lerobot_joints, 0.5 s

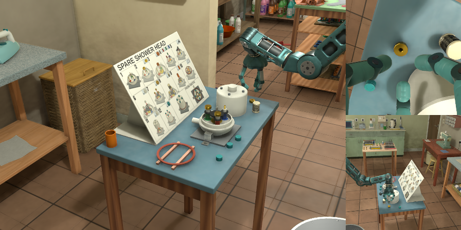R joints 30 29 79 -40 -101 -104, 445 -291 79, 1 1 -100, 44 90 2, 34, tips 0 -25 152, 22 12 152, -22 13 152. Torso joints 730. Base. Camera 480 1232 766, 18 -86 -48, -98 -19 -2
{"j1.pos": 30.3, "j2.pos": 29.0, "j3.pos": 79.1, "j4.pos": -39.9, "j5.pos": -101.2, "j6.pos": -104.3, "grip.pos": 23, "thumb_x.pos": 0.0, "thumb_y.pos": -25.3, "thumb_z.pos": 152.1, "index_x.pos": 21.6, "index_y.pos": 12.4, "index_z.pos": 152.0, "middle_x.pos": -22.0, "middle_y.pos": 12.7, "middle_z.pos": 152.2, "t1.pos": 730.4, "forward.pos": 0.0, "left.pos": 0.0, "turn_left.pos": 0.0}

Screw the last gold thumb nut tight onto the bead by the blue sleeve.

{"j1.pos": 30.6, "j2.pos": 27.8, "j3.pos": 72.6, "j4.pos": -39.8, "j5.pos": -94.1, "j6.pos": -100.9, "grip.pos": 23, "thumb_x.pos": 0.0, "thumb_y.pos": -25.5, "thumb_z.pos": 152.1, "index_x.pos": 21.8, "index_y.pos": 12.3, "index_z.pos": 152.0, "middle_x.pos": -22.1, "middle_y.pos": 12.9, "middle_z.pos": 152.2, "t1.pos": 730.4, "forward.pos": -0.1, "left.pos": 0.0, "turn_left.pos": 0.0}
